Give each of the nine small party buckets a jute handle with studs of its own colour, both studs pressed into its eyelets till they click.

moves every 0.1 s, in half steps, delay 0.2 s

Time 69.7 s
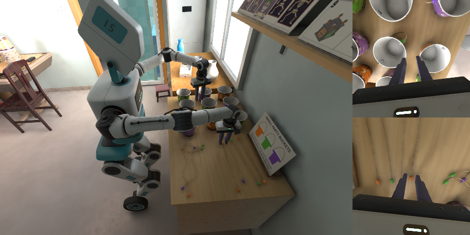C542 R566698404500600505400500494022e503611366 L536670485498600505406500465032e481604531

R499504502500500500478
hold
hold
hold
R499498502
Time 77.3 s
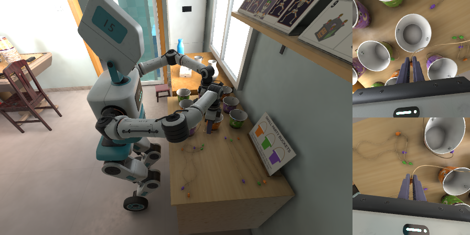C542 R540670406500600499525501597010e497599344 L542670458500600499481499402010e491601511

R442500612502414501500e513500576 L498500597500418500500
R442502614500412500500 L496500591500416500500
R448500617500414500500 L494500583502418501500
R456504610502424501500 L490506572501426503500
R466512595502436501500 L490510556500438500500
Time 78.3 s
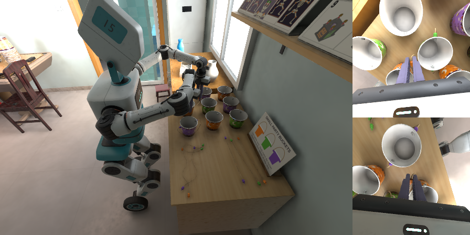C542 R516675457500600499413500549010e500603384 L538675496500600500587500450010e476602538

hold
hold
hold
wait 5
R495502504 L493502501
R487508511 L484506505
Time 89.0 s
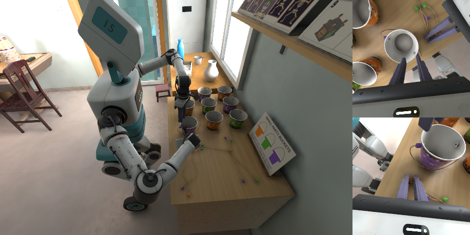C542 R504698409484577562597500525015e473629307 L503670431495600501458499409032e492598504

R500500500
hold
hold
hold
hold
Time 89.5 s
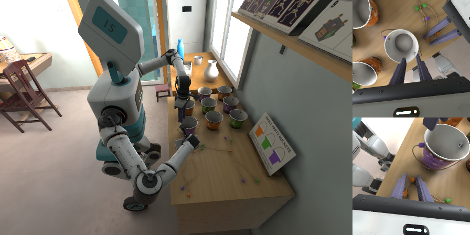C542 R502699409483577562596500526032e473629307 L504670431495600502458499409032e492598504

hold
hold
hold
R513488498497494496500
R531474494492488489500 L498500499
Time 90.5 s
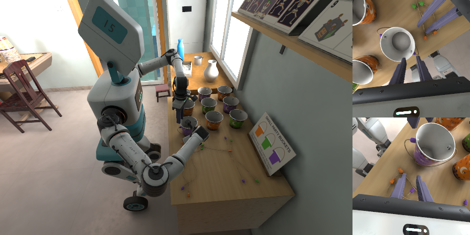C542 R517693406487585550588487545032e479626311 L499670428495600502460499409032e492598503

R629500468468446467500 L501564432500490500500
R631500469466444470500 L533578439500492500500
R626502469464444474500 L556578451498494499500
R613502473466450479500 L557560467498496499500
R595502476472458485500 L542538482498496499500
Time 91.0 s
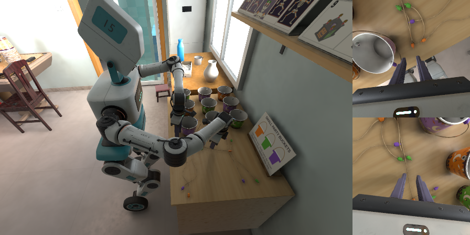C542 R553693397497598519547485587032e496619334 L499686412495600502467500406032e495603485

R566500483479470489500 L523518492
R540502490486482492500
R519500494494492494500 L503500499
hold
R503502499
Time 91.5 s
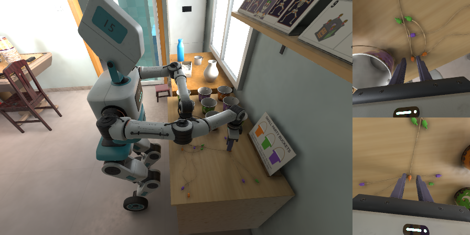C542 R572693393504600499518500598032e503619358 L506693408495600501469500405032e495610479

hold
hold
R499506497500498500497 L500506500500498500497
R499514497500496500491 L499514497500496500491
R500526496500492500500 L498524495500494500500
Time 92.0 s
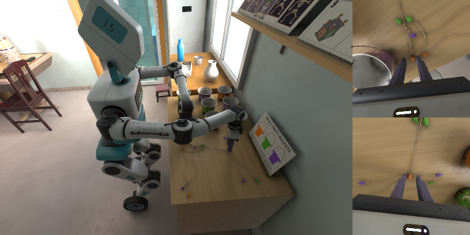C542 R572693392505600499518500598032e503619358 L506693408495600501469500405032e495610479

R500532496500490500490 L500532496500492500491
R500528496500494500500 L501530498500492500500
R499522497 L498522499
R500512500500498500500 L498510499
R500504500500498500478 L500504500500500500478
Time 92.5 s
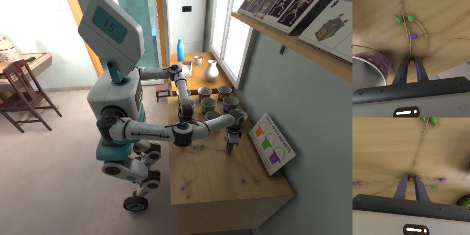C542 R572700391505600499512500599022e503622357 L506700407495600501475500403022e496613478

hold
hold
hold
R500500500 L502500501
R500488500 L502488501
R497470501 L504470500
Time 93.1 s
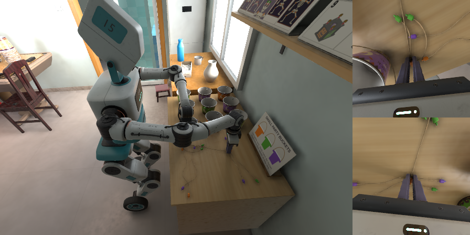C542 R572701391505600499511500599010e503623357 L506701407495600501475499403010e496614478

R486440504501500503500 L514440496499500497500
R474414506500500504500 L524414493500500496500
R467388507500498504500 L538390498499498493500
R464376508500496504500 L545376506498494492500
R477380504498488504500 L546380529495486493500
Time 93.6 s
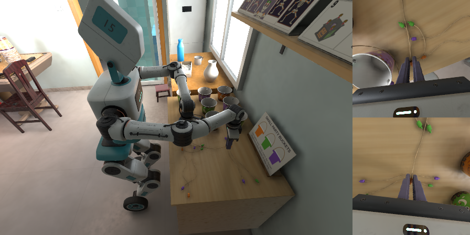C542 R569688392504600499511500599010e502616354 L509688407497600501475500403010e495607478

R495398497494480499500 L547398555493478492500
R502428496489472492500 L559428580490468490500
R502454496486466488500 L571456596487460491500
R497478501485464490500 L583480598485458490500
R492494507482464490500 L593494594485458490500
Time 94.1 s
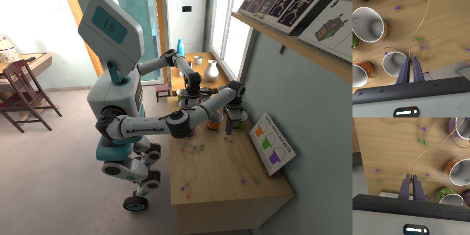C542 R565661392505600497499503600010e500602352 L521660415505600496489496401010e492593492

R486502517480462491500 L597502585482458490500
R481500526481462492500e495482504 L602502576481456492500
R477500538481464492500 L607500567480456491500
R475500546481464494500 L609500555479458493500
R476502557478464495500 L607500542476460494500
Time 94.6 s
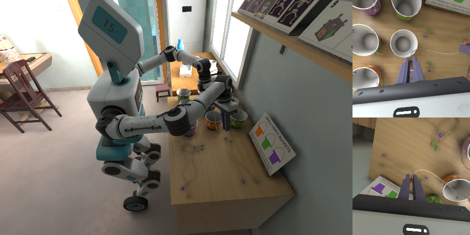C542 R562656396520597483462523590010e498597351 L549656443519597483532478408010e489596512

R479504568478466495500 L603504529476460494500
R484520571480470496500 L588520518481464494500
R492540564481474497500 L570540506482470495500
R498564549488482498500 L548562499486478497500
R501576532494488499500 L529574497490488497500
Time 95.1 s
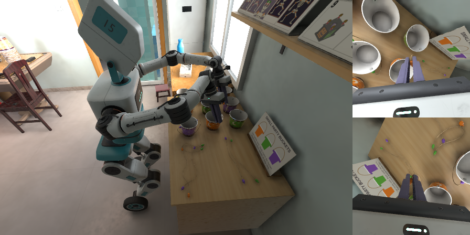C542 R556658412532591473438542566010e500595364 L577658455531591473562459433010e491604511

R501562514 L514562496
R499538502 L504540497
R497516501 L498518499500498500500
R500504500500500500500
hold
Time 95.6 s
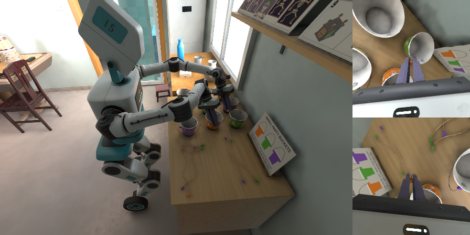C542 R556674420536588470432547556010e502602372 L584674455536588470568453443010e493614510

hold
hold
R497500501 L498500499
R494504506 L493502501
R490508510 L485508506e495490518
R478514520 L474514515e486494538
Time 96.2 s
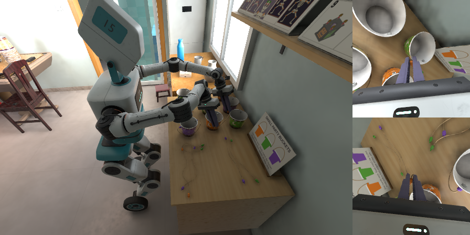C542 R555675420536588470432547556010e502603372 L584675455536588470568453444010e493614510

R467520527500498500500 L462518520e482500549
R465522531 L459522525
R466520529 L462522527
R475516521 L472516521
R484510512 L482510513
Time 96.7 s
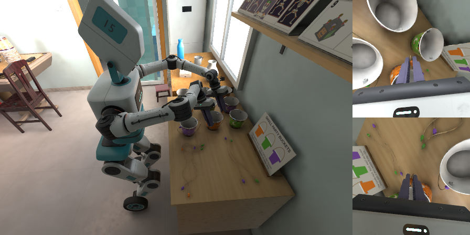C542 R549679426537588471432547556010e502604376 L576679459537588470568453444010e489613521

R495504509 L490506501
R502502508 L494502494
R505500507 L497500494
R504500505 L496500495
R503502504
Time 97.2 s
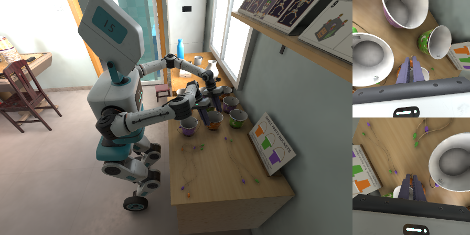C542 R545681430536588470432547556010e501605379 L571681462536588470568453444010e486613526

hold
R502502501 L501502498
R502504501 L499504497
R500506500 L499506497
hold
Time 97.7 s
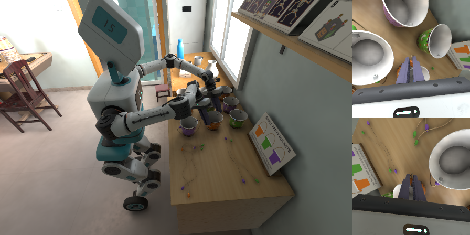C542 R546682431536588470431547556010e501606380 L571682461536588470568453444010e486613526

R502500501
L496502498
R503498504 L496500495
R506498506 L495500493
R509496509 L492498489
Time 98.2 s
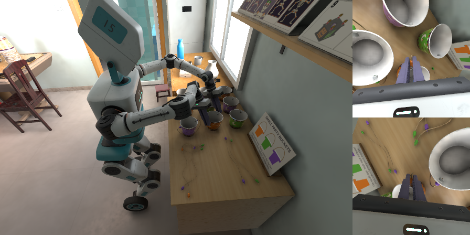C542 R546682431536588470431547556010e501606380 L571682461537588470568453444010e486614526

R509496512 L488498484
R511496517 L487498482
R511498517 L487498482
hold
hold
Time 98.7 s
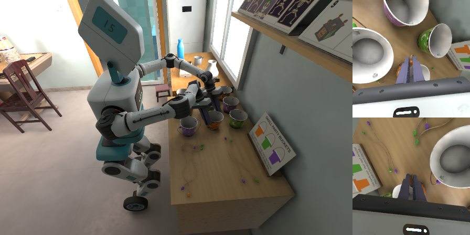C542 R547682431535588469431547556010e501607383 L570682461538588472569453444010e486613526

R504496509 L489502483
R503496504 L493504487
R503496504 L494504490
R502498505
hold
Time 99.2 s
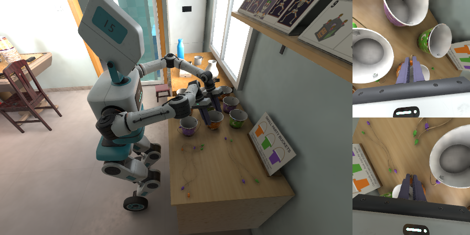C542 R547682431535588469431547556010e501607382 L570682461538588472569453444010e486613526

hold
R502496501 L497500494500500500500
R499496497 L497500496504498497500
R496496495 L498498499505498496500
R494496494 L501498503504498497500
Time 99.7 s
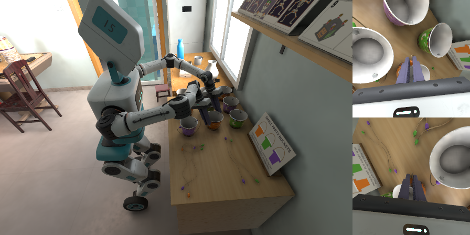C542 R546682431536588470431547556010e501606381 L570682460537588471569453444010e486613526

R496498495 L503500504
hold
hold
hold
R504500502
R505500503
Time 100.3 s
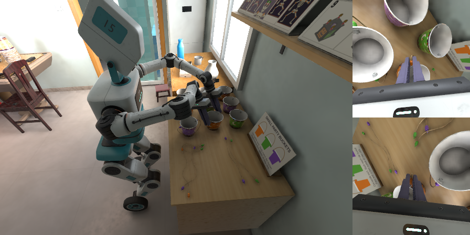C542 R545681430536588471432547556010e501605379 L570682460539588474568453444010e486612526

R505500503
R504500505
hold
R502502501
R502504501
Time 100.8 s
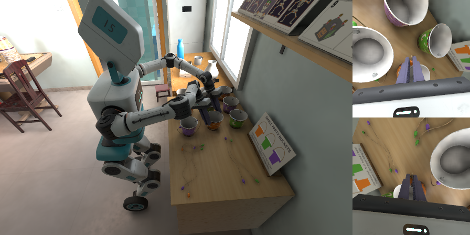C542 R547681431536588471431547556010e501606380 L570682460539588474568453444010e486612526

L499500497
R500506500
R502508501
L499500497500500500500
R503508504499500502500 L499502497
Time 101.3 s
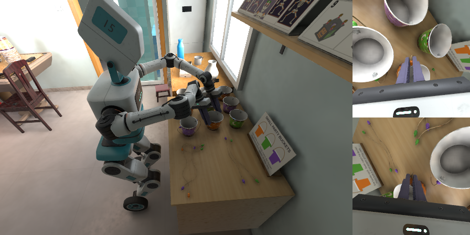C542 R547681431537588470432547556010e501606381 L570682460539588474568453444010e486612525

R504506505 L501502498496504503500
R505504507 L504502497492506507500
R508504511 L500500496
R507504513 L494500490
R508502514 L489498483
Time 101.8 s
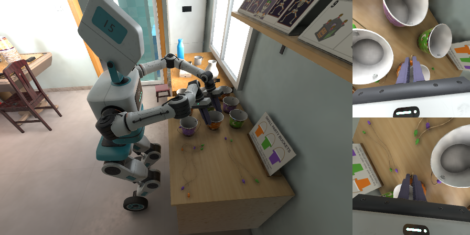C542 R547681432536588469432547556010e501606382 L571682461537588471569453444010e487613525

R511502517 L486498479
hold
hold
R503502511 L492502482
R500504504 L496504486
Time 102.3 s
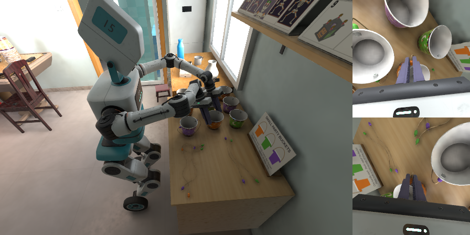C542 R548682432534588467432547556010e501607385 L570682461539588474569453445010e486612526

hold
R502502505 L495504493
R502502505
hold
hold
R499502502 L497504494500500500500
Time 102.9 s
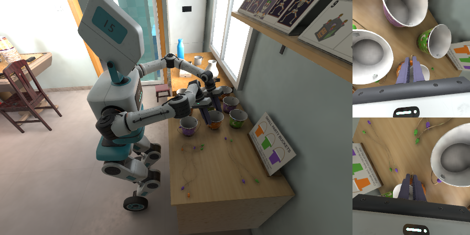C542 R548682432536588469432547556010e501607383 L571681461537588471568453444010e486613526

R497500496 L497504496501500498500
R497498494 L498504499504498497500
R495498493 L501502503504496497500
hold
hold
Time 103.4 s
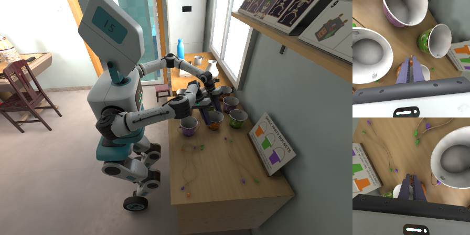C542 R547681431536588470432547556010e501606381 L570682460539588473568453444010e486613526

hold
hold
R503500499 L499500497
R505500503
hold
R503502504
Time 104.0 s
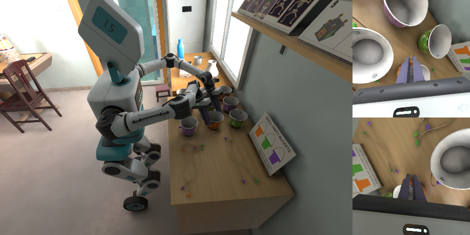C542 R547681430536588470432547556010e501606380 L571682460540588474569453445010e486612525

hold
R502504501
R500504500
R500506500
hold
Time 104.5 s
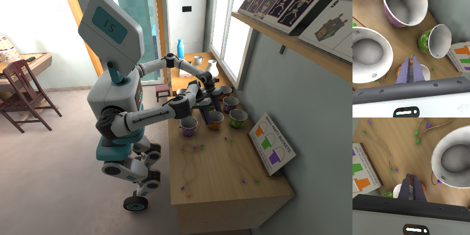C542 R547682431536588470432547556010e501606381 L570682460540588474569453445010e486612525

R502506501
R503506504
R502504505 L503502499498504504500
R503504506 L503502499494506506500
R506504510 L500500496494504503500
R508502514 L495498493
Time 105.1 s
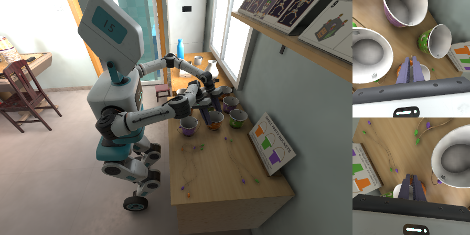C542 R548682431536588470432547556010e501606382 L571682460539588473568453444010e487613525

R510502515 L490498485
R510502515 L486500479
R509502516
L486500479495504504500
R504502509 L491502484
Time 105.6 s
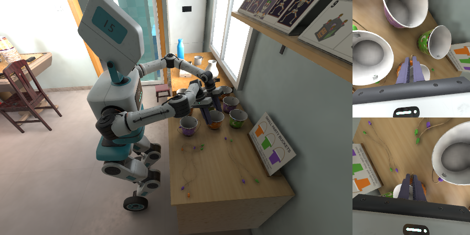C542 R548682432535588468432547556010e501607385 L571682461539588473568453444010e486613526

R500502504 L496502486
R500502504 L497504489
L495504493
hold
hold
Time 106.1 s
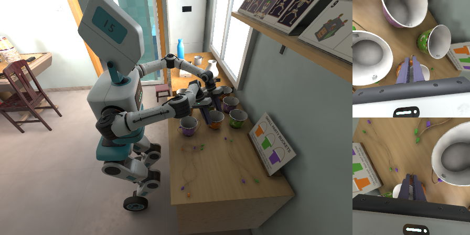C542 R548682432536588469432547556010e501607383 L571682461537588471568453444010e487613525

R500500500 L497504494502500501500
R497498496 L497504496503500499500
R495498493 L498502499504498497500
R495498493 L503500504505496496500
L503500504
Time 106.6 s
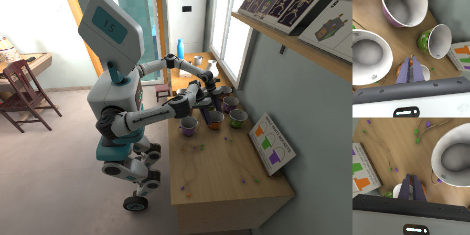C542 R548682432536588470432547556010e501606382 L571682460537588472568453444010e487613525

hold
hold
R503500499 L500500500
R506500501
R505500503
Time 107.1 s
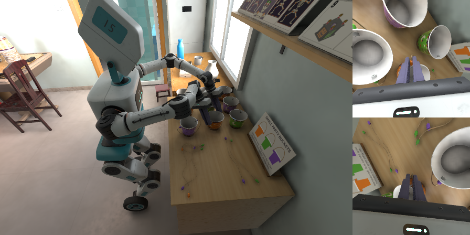C542 R547681431536588470432547556010e501606381 L571682461540588474568453444010e487612525

R504500505
hold
R502502501
R500504500 L499500497
R500504500
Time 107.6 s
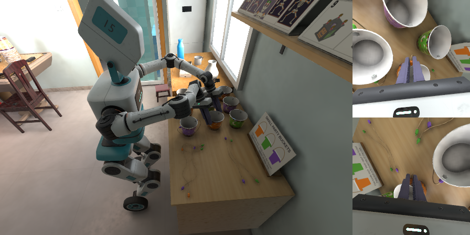C542 R548681431536588470432547556010e501606382 L571682461540588474568453444010e487612525

R502504501
R501506503
hold
R503504504
R503504506 L503502499495504504500
R504502509 L505502498492506507500
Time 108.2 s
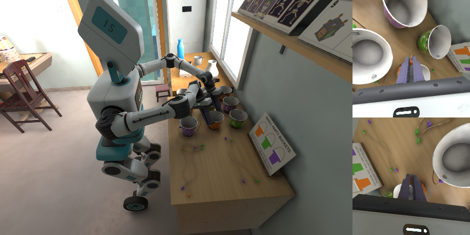C542 R548682431536588470432547556010e501607382 L571682461540588475568453444010e487612525

R505502512 L500500496
R508500511 L494498490
R508500514 L490498485
R511500517 L487500482
L486500479
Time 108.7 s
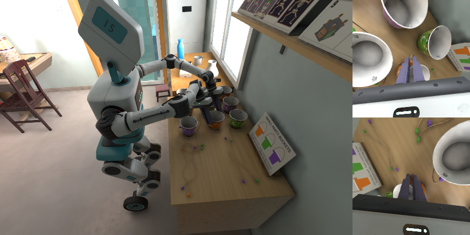C542 R549682432535588468432547556010e501607384 L572682461537588472569453444010e487614525

hold
R504500509 L490502481
R500502504 L494502485
L495504488
L496504491
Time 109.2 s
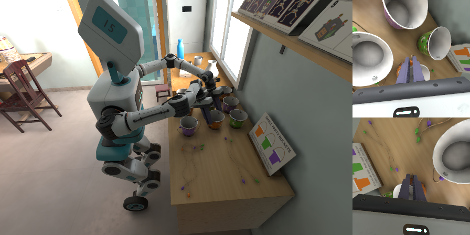C542 R549682432535588468432547556010e501607385 L572682461538588473569453444010e487613525

hold
hold
R500500500 L497502494500500500500
R497498496 L497502496503500499500
R497498494 L500502500504498497500
